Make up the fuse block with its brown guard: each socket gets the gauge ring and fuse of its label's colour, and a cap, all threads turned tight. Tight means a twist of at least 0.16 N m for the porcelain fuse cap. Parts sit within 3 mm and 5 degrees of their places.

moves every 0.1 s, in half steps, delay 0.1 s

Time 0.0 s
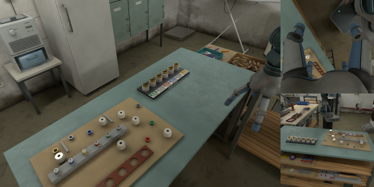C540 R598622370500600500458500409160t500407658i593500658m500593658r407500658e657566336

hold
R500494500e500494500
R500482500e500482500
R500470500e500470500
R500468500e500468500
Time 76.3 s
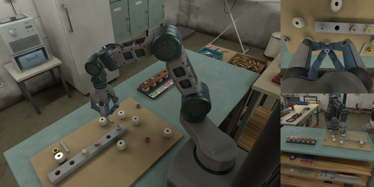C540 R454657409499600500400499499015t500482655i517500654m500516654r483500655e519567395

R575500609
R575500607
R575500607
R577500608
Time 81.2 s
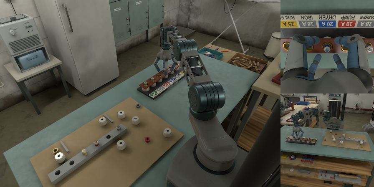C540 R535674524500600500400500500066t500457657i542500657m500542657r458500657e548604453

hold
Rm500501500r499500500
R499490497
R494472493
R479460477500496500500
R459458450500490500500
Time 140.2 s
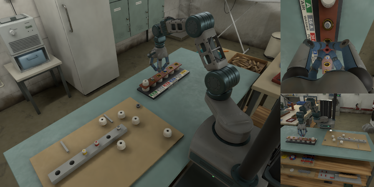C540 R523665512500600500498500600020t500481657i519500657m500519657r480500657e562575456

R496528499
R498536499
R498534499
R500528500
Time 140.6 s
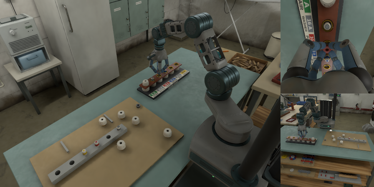C540 R523670512500600500498500600020t500481657i519500657m500519657r480500657e561577457

R500520500
R500514500
R500508500
R500504500
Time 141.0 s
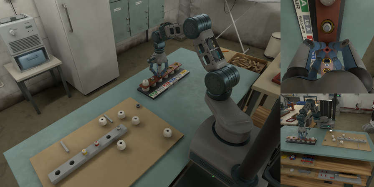C540 R523674512500600500498500600020t500481657i519500657m500519657r480500657e560578459

hold
hold
Rt500505498i491500496m500492497r510500496
Rt500502499i497500499m500497499r503500499
Rt500499500i501500500m500501500r499500500
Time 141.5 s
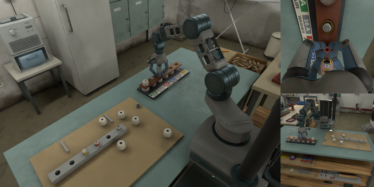C540 R523675512500600500498500600020t500480657i519500658m500520657r479500658e560578459

Rt500497500i503500500m500503500r497500500
Rt500495500i505500500m500505500r495500500
Rt500482499i519500499m500517499r483500499
Rt500485500m500515500r485500500
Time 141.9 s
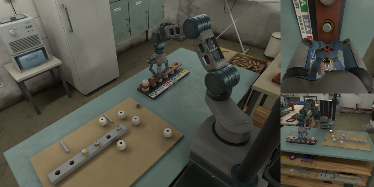C540 R523675512500600500498500600028t500476657i523500658m500524657r475500658e560578459

Ri512500500r489500500
Rr496500500
hold
R500496500m500501500
R499482497
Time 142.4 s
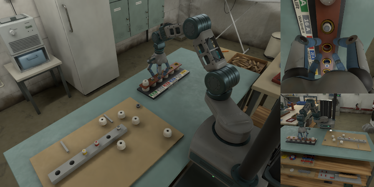C540 R523675512500600500498500600055t500463657i538500658m500537657r462500658e560578459

R495464490
R481454465
R465456438
R450470411
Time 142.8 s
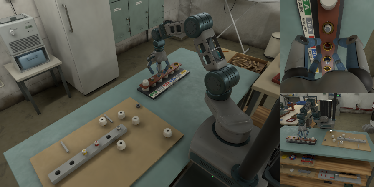C540 R521669509500600500498500600056t500463657i538500658m500538657r462500658e560575455

R443486395
R438496385
R436500384
R438500385e481488453
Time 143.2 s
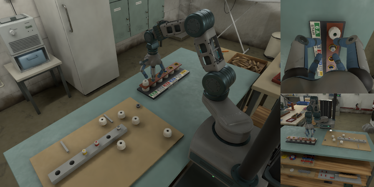C540 R510665489500600500498500600056t500463657i538500658m500538657r462500658e557569444

R437500387
R441500390
R442504393
R449516406
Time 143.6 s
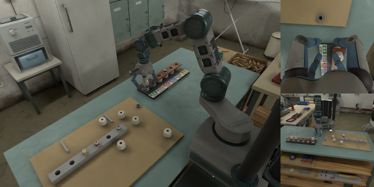C540 R497665465500600500498500600056t500463657i538500658m500538657r462500658e552567433

R460526425
R473538452
R484544473
R495538490
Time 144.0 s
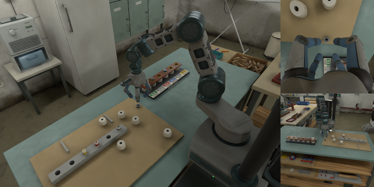C540 R488670449501600500498500600056t500463657i538500658m500538657r462500658e545567428

R500526496
R500512500
hold
hold
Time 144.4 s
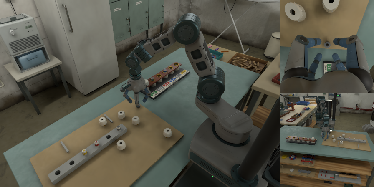C540 R487676447501600500498500600056t500463657i538500658m500538657r462500658e542569428

R502500501
hold
R502510501t500511500i488500500m500489500r512500500
R503528503m500488500
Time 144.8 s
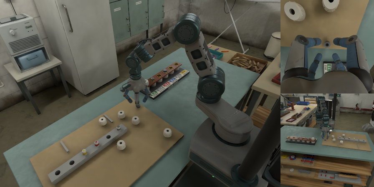C540 R487676448500600500498500600055t500463657i538500658m500537657r462500658e542569428

R505540504t500511500i488500500m500488500r512500500
R503538503t500502499i495500498m500495498r505500498
R502528501t500503500i497500500m500497500r503500500
R501516498t500502500i496500499m500496499r504500499
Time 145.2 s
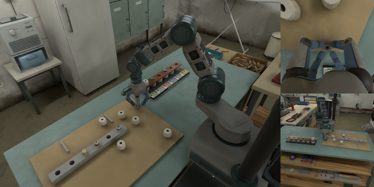C540 R488684448501600500498500600032t500474657i525500657m500525657r475500657e539571430

R500508500t500505498i492500497m500492497r508500497
R500502500t500501500i498500500m500499500r502500500
Rt500499501i502500501m500502501r498500501
Rt500497501i502500501
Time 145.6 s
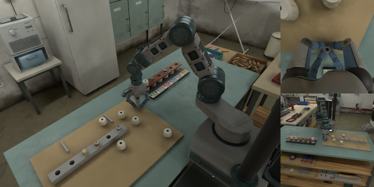C540 R488685448500600500498500600025t500477656i521500656m500521656r479500656e538572430

Rt500499501i502500501
Rt500504501i496500501m500497501r504500501
Rt500504500
Rt500506500i495500500m500496500r505500500
Rt500506500i499500500m500495500r501500500
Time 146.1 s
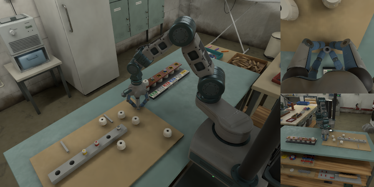C540 R488685448500600500498500600026t500477658i522500658m500522657r478500658e538571430

Rt500501500i497500499m500499500r503500499
Rt500503497i492500496m500494497r508500496
Rt500506495i487500494m500489494r513500494
Rt500509495i486500493m500487493r514500493
